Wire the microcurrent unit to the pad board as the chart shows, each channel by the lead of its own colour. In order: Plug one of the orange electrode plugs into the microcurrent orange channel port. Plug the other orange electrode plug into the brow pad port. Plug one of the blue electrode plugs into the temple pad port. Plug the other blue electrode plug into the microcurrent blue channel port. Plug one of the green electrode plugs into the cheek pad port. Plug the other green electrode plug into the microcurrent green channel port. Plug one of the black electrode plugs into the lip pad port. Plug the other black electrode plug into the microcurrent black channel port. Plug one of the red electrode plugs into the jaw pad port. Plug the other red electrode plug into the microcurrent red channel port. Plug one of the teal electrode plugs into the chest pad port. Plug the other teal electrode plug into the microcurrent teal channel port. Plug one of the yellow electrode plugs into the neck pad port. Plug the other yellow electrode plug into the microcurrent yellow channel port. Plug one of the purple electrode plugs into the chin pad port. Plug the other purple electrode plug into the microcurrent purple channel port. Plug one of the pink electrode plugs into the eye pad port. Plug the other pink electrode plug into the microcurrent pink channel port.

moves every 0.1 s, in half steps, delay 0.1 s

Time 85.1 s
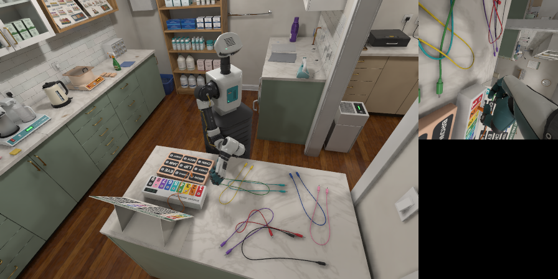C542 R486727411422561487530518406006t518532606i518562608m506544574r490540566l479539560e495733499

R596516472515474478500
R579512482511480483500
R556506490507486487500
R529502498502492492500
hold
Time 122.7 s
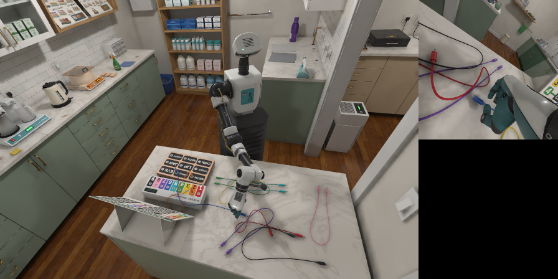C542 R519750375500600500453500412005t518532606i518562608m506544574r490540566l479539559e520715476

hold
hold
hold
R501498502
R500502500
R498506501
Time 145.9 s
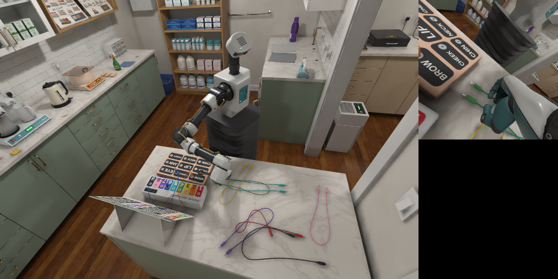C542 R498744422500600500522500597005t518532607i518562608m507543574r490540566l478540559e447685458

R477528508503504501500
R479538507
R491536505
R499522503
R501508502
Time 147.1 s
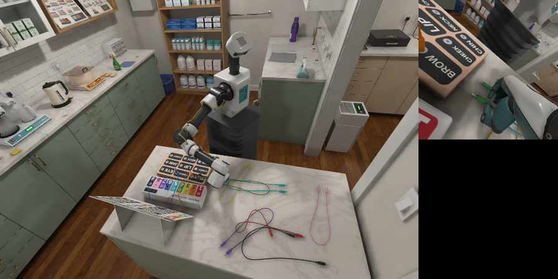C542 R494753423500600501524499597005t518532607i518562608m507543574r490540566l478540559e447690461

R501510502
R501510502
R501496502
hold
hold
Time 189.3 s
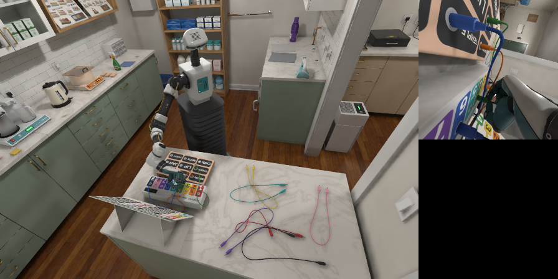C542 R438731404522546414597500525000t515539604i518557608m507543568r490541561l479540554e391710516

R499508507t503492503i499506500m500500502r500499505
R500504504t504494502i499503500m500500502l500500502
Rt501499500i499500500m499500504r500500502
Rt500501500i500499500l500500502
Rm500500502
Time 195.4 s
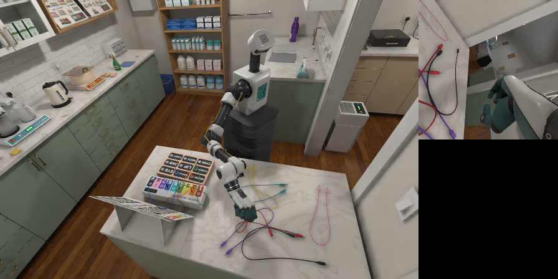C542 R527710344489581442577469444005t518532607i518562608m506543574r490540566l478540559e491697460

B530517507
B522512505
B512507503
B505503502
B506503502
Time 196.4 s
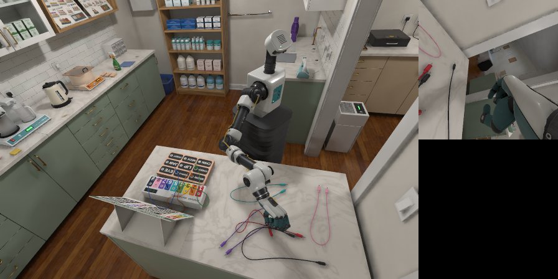C542 R557710333492580441579469446005t518532607i518562608m506543574r490540566l478540559e518697447

B547521510
B549522511
B549522511
B548522511
B545521510
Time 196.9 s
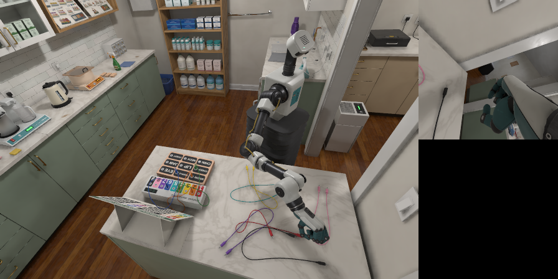C542 R589710320494580441581469449005t518532607i518562608m506543574r490540566l478540559e546697433

B541519510
B536516508
B528513507
B520510504
B511505503
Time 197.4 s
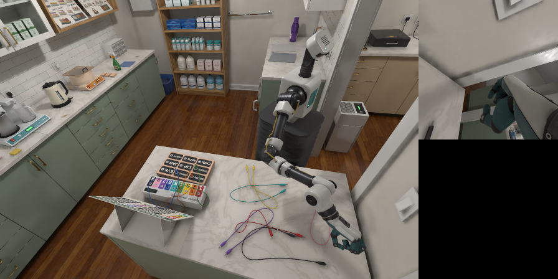C542 R613711313495581441582469452005t518532607i518562608m506543574r490540566l478540559e565697425

hold
hold
hold
hold
hold
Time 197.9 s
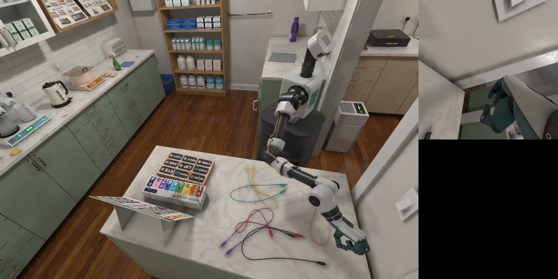C542 R613710313496580441582469452005t518532607i518562608m506543574r490540566l478540559e567697424

hold
hold
hold
hold
R492504502504506498500
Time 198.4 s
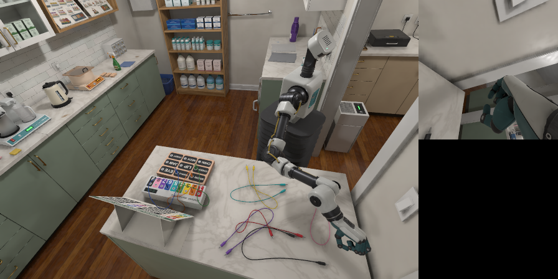C542 R614710313495580441582469452005t518532607i518562608m506543574r490540566l478540559e567697424

R485516502509512495500
R475530500516520491500
R470538499520526487500
R465542499522530486500
R463542500522532486500
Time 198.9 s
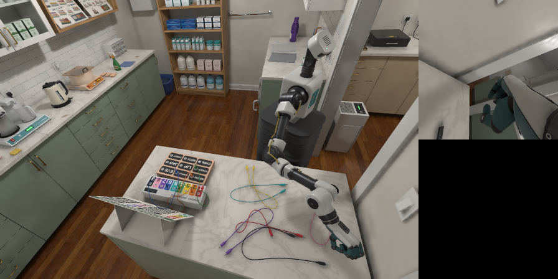C542 R608718312493588453570470435005t518532607i518562608m506543574r490540566l478540559e568698424

R464538501520534487500
R468538504518534488500
R471538505518534488500
R471536505518534488500
R472534504518534488500
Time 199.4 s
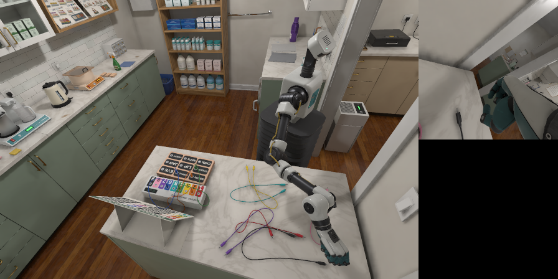C542 R599729313493596471544477413005t518532607i518562608m506543574r490540566l478540559e571701424

R474534507518536490500
R477532508516536491500
R480528509515536490500
R484528509515536490500
R485524510513536491500
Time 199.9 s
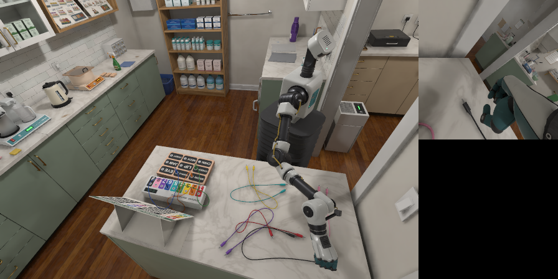C542 R594737314495599485517486402005t518532607i518562608m506543574r490540566l478540559e576703424

R490522510514538492500
R491520512512538493500
R498518513512538493500
R499516514511538494500
R501508511509532495500
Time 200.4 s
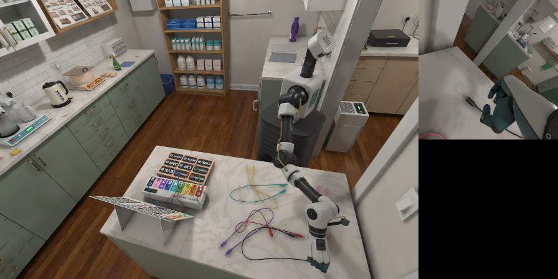C542 R593743317499600497482497402005t518532607i518562608m506543574r490540566l478540559e584704422

R503504510505524497500
R504500507504514498500
R501498506502508499500
hold
hold
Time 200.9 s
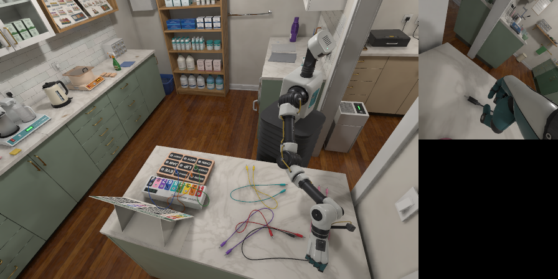C542 R593744317500600500473500404005t518532607i518562608m506543574r490540566l478540559e587704422

R500496504
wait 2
R508510502501494502500
R515526498501490502500
R515536498500490500500
R507534501
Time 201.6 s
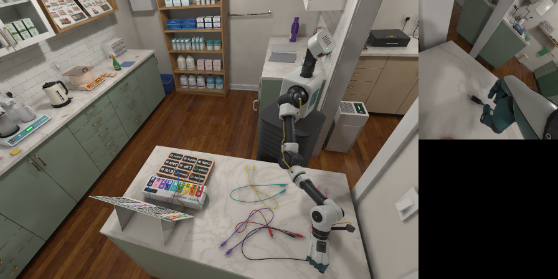C542 R595750317500600500478500402005t518532607i518562608m506543574r490540566l478540559e590704421

R500520504
R498508505
hold
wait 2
R502498504
R502502504
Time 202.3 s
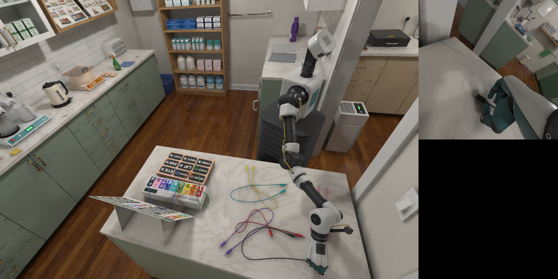C542 R595752317500600500478500402005t518532607i518562608m506543574r490540566l478540559e591705422

R502506504
R499508503
R499510503
R500508504
R500494504
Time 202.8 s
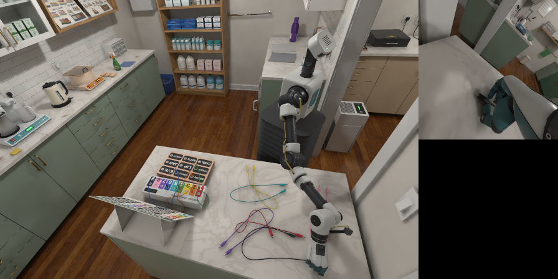C542 R595754316500600500478500402005t518532606i518562607m506543574r490540566l478540559e592705421

hold
hold
R500496504
hold
hold
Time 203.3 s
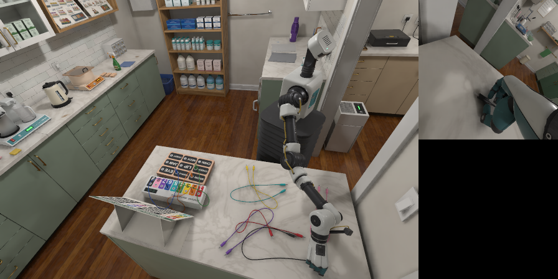C542 R595754316500600500478500402005t518532607i518562607m506543574r490540566l478540559e592705421

Rt500504500i501496501
hold
Ri501495500
R500498504t500502500i500495500
Rt500499499i500498499
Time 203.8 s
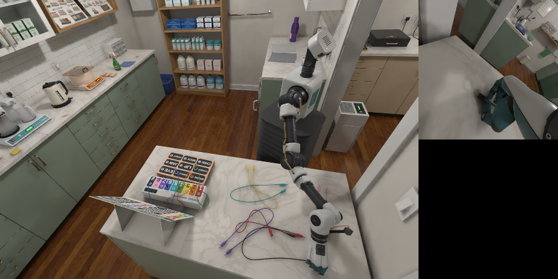C542 R595754316500600500478500402000t518536607i519557608m506543574r490540566l478540559e592705421

Rt501503497i501495497m500500498r500500498l501500499
Rt501508494i502492494m500500497r500500497l501500497
R500498504t501510494i502491494m500500497r500500497
Rt501510495i502490495m500500497r500500497l501500497
Rm500500497r500500497
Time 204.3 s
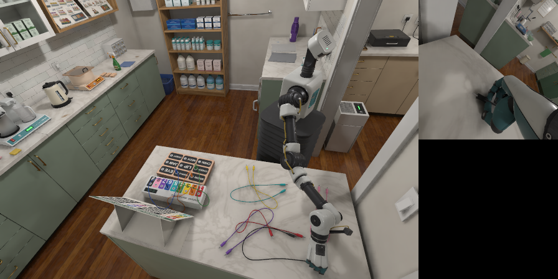C542 R595755317500600500478500402000t518538604i521554606m507543571r490540563l479540557e592705422

R498498505t501509497i501492497m500500497r500500497l500500498
Rt501506498i501495498m500500497r500500497l500500498
Rt501505498m500500497l500500498
Rt501507497i501494498m500500497r500501497l500501498
Rt501508496i501493497l500501498
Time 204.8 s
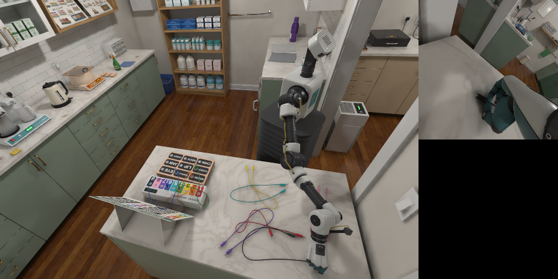C542 R595754317500600500478500402000t518537605i519553606m507543565r490540559l479540553e592705422

Rt501509496i502492496m500501498r500501498
Rt501511495i502491495r500501499l500501499
R500500504t502512494i501490494m500501499r500501499
Rm500501499r500501499
Rr500501499
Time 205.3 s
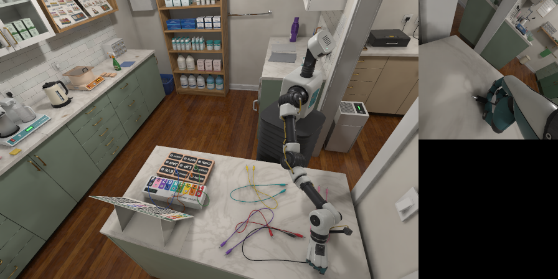C542 R595754317500600500478500402000t517538605i519553606m507545563r490542557l478541551e592705422

Rr499501499
R500486504
R500466504
R500436500t502510495i502491495
R500404496497498499500t501506497i501494497r500501499
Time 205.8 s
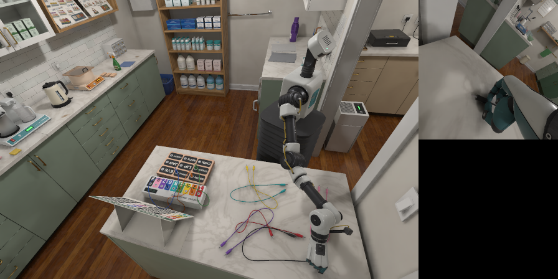C542 R595750316500600500478500402000t517538605i519553607m507545563r489542556l478542551e591704421

R499382489496494500500t501505498i501495498
R497372486495490498500r500501500
R497372486494490497500
R496372489493488495500
R493372492494488497500
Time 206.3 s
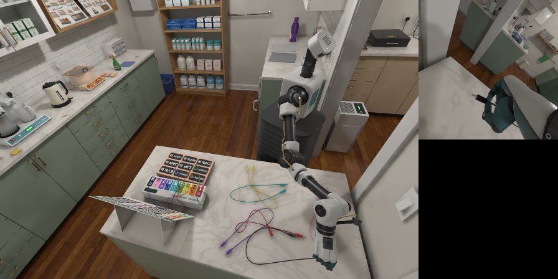C542 R595722313502600496485496401000t517537606i519553608m507545563r490543556l478542551e587695417

R494372497492486498500
R495372503491486496500
R495370507489486497500
R494372510489486497500
R492372514489484497500
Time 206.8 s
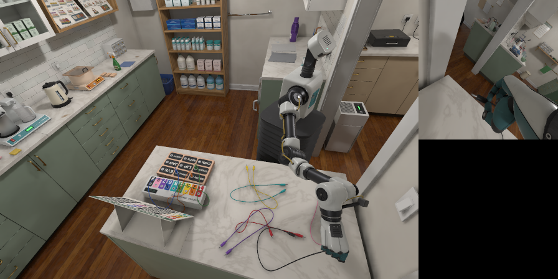C542 R593692312505599488496489401000t517537606i519553608m507545563r490543556l478542551e585685413

R492374518487484498500
R492374523486484499500
R492376527486484499500
R491374530483482498500
R489376534483482498500
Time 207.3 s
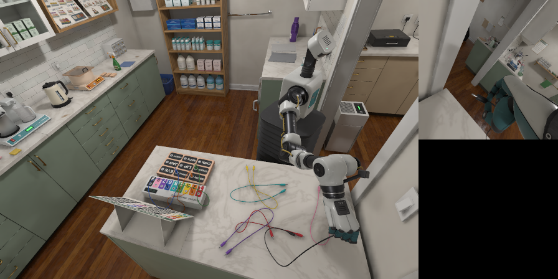C542 R592666315508598480508479403000t517537606i519553608m507545563r490543556l478542551e583674410

R487376539481482499500
R487378543479484500500
R487380546479484500500
R488382548478484501500
R487382551477484499500
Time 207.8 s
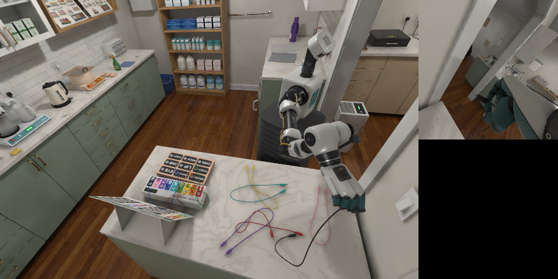C542 R589638324513593466521464409000t517537606i519553608m507545563r490543556l478542551e581664410

R486384553475484500500
R484386557472486499500
R483388560470486500500
R481390565470488500500
R481392565470488500500
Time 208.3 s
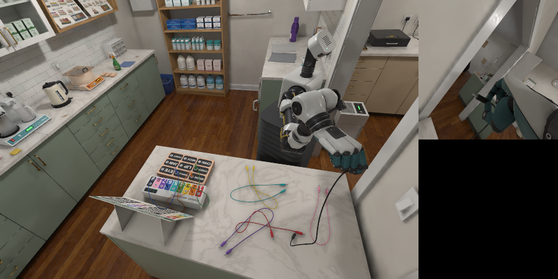C542 R584608337518582446532443424000t517537606i519553608m507545563r490543556l478542551e581654410

R482394567470488499500
R483394569468490500500
R481396572467492498500
R482400574465492499500
R479402578464494497500
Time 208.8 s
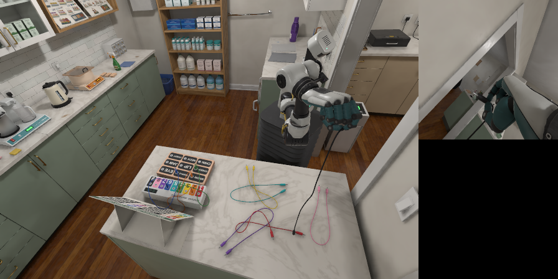C542 R580584352524565428537425445000t517537606i519553608m507545563r490543556l478542551e582644411

R482414571469494497500
R485432556476496497500
R493458536486498499500
R498480517493500499500
R501492506497500499500
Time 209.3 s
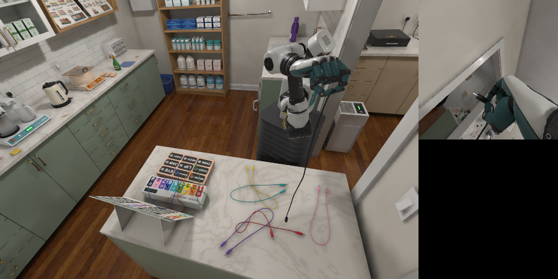C542 R576570363527551418536416460000t517537606i519553608m507545563r490543556l478542551e583637412

hold
hold
hold
hold
R504496503
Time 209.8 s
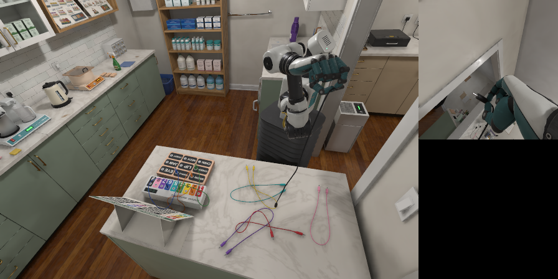C542 R576570363527550418536416460000t517537606i519553608m507545563r490543556l478542551e583638412

R505496502
hold
hold
hold
hold
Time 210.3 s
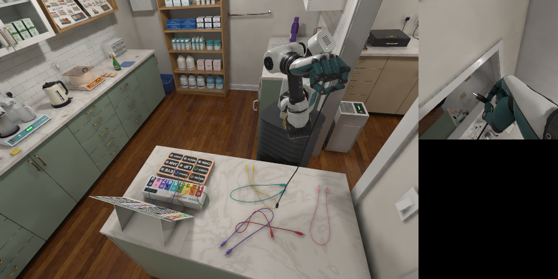C542 R577570363527550418536416460000t517537606i519553608m507545563r490543556l478542551e583638412

hold
B499499497
B496496485
B491493468
B485489452
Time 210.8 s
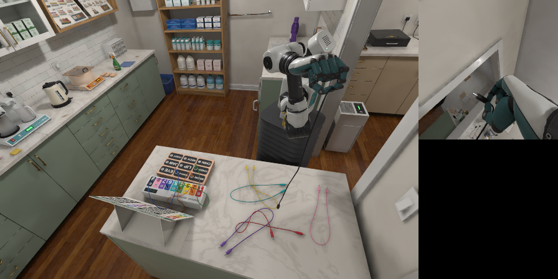C542 R572570364525551417535416459000t517537606i519553608m507545563r490543556l478542551e576638414

B481486440
B479484432
R499496507 B479484430
B480484434
B483487443
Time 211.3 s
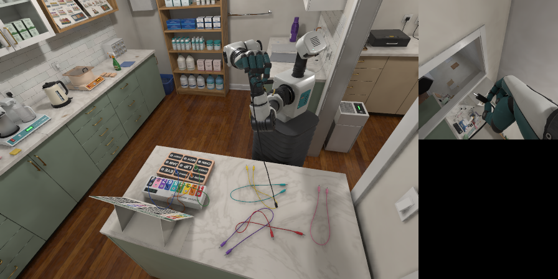C542 R524570384506550414525416452000t517537606i519553608m507545563r490543556l478542551e540638432

B487490457
B492494475
B496497487
B497496485
B495490470
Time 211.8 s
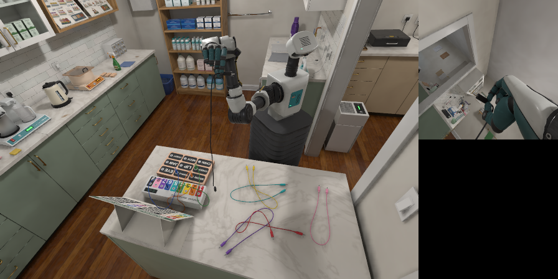C542 R503570398496550414520416450000t517537606i519553608m507545563r490543556l478542551e526638442

B491484453
B487480439
B485478433
B485477431
B486479434
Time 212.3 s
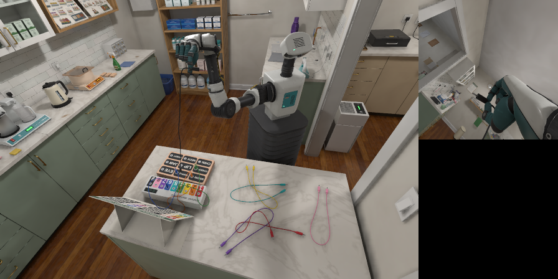C542 R468570423480551416509416447000t517537606i519553608m507545563r490543556l478542551e497638464

B489483443
B492487457
B495492475
B498495487
B499494484
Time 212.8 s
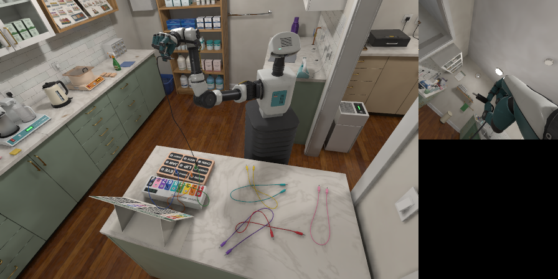C542 R446570448467550420501416446000t517537606i519553608m507545563r490543556l478542551e483638480

B498488469
B496482453
B495476440
B494473432
B494473430
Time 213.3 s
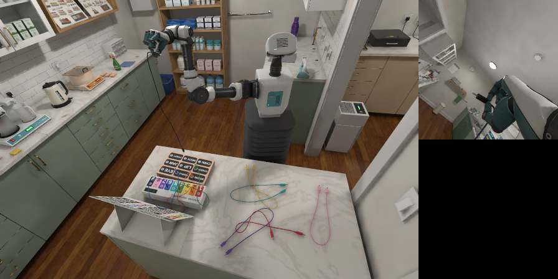C542 R426570471455551426493416446000t517537606i519553608m507545563r490543556l478542551e465638503

B494476436
B495479446
B496485461
B498492478
hold
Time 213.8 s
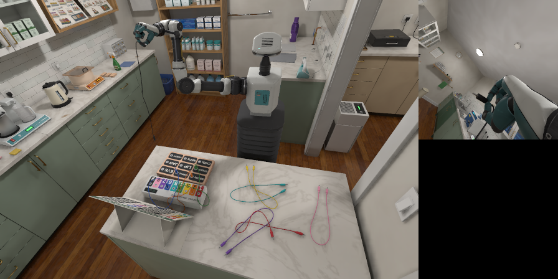C542 R406570507442550436483416449000t517537606i519553608m507545563r490543556l478542551e452637525

hold
hold
hold
hold
hold
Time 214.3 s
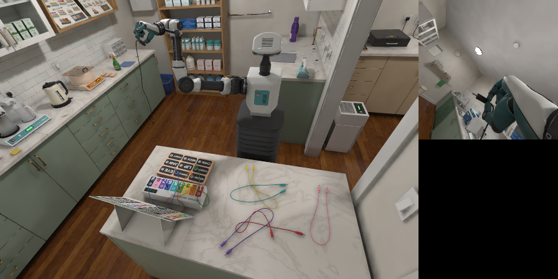C542 R406570507442551436483416449000t517537606i519553608m507545563r490543556l478542551e452638526

hold
hold
hold
hold
hold
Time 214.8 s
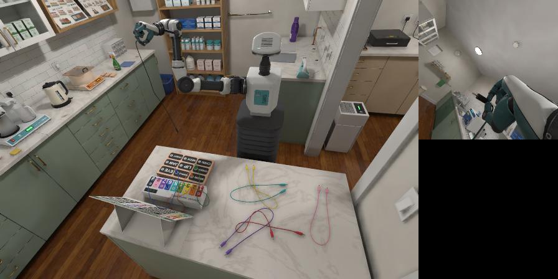C542 R406570507442550436483416449000t517537606i519553608m507545563r490543556l478542551e452638526

hold
hold
hold
hold
hold
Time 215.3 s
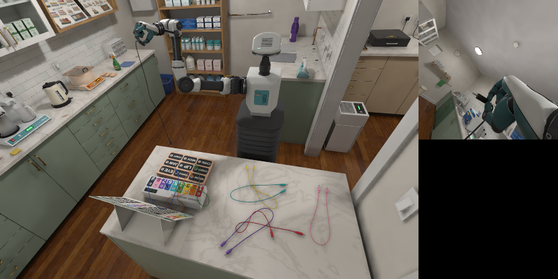C542 R406570507442550436483416449000t517537606i519553608m507545563r490543556l478542551e452638526

hold
R505496497
R515492482503494505500
R531490460506486511500
R549484432507478517500
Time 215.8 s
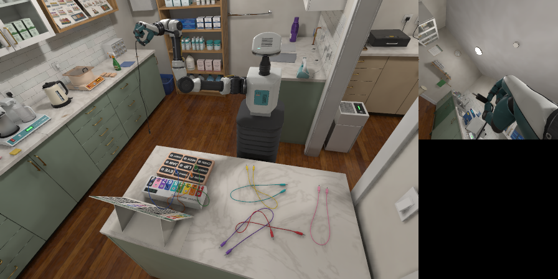C542 R407569506442550435485416448000t517537606i519553608m507545563r490543556l478542551e452637524

R564482412510472522500
R572482403511468524500
R578484405512466525500
R580488410510466526500
R585490414508466527500
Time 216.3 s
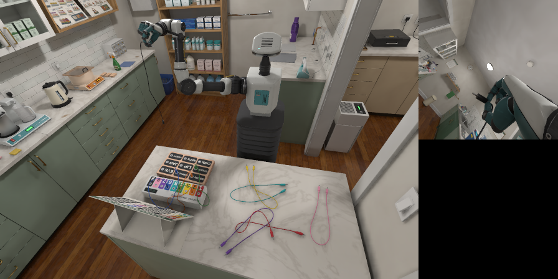C542 R425566483451545425517421441000t517537606i519553608m507545563r490543556l478542551e457636514

R586492420507466526500
R589494421507466526500
R592496426506464527500
R595500427506464527500
R594502434505464525500t501506497i501494497
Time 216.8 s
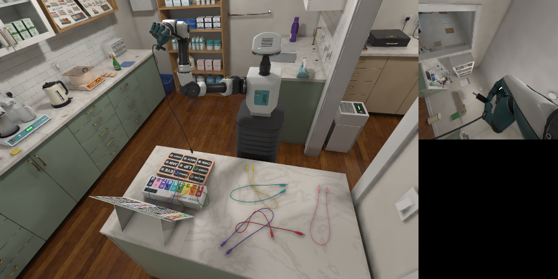C542 R446566464464540416550432446000t517537606i519553608m507545563r490543556l478542551e463637504

R594504439505466525500t501507497i501493496
R595506445502466524500
R597510449502466524500
R597512453500464525500t501508496
R599516457500464525500i501492496
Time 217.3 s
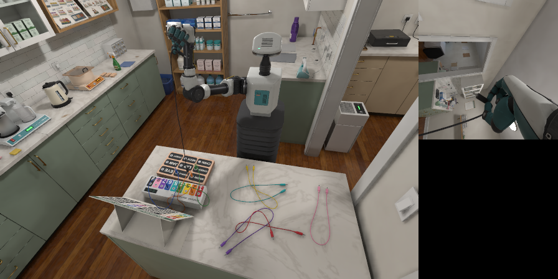C542 R467568451479537410573445460000t517538606i519553608m507545563r490543556l478542551e469638495

R598518462500462525500t502509496i502492495
R597520465499464523500
R594522468497464524500t502510495i502490494
R593526474496462523500t501510494
R590530480496462523500t501511494i500489493
